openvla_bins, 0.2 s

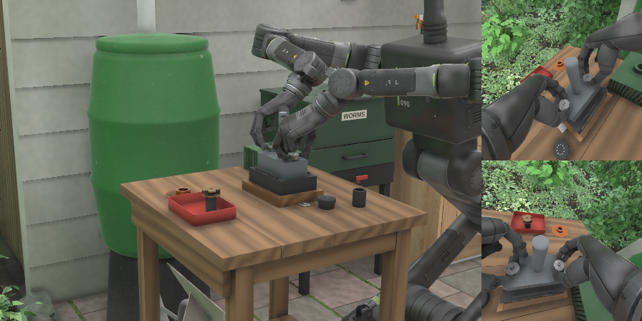R 79 -41 1699, 1 100 -8, -100 0 -5, 27, tips 15 25 125, 24 68 125, 6 68 125, -10 42 58, -22 42 53. L 128 -18 1615, -2 82 57, 100 -1 4, 27, tips 16 -25 124, 24 -67 125, 6 -68 125, -10 -43 56, -22 -42 51. Base. Camera 519, 1 -97 -26

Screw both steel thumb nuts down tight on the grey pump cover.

128 129 128 129 78 114 75 128 128 128 128 128 128 128 128 128 128 128 129 129 127 131 128 128 128 128 78 114 73 128 128 128 128 128 128 128 128 128 128 128 128 128 128 129 128 128 128
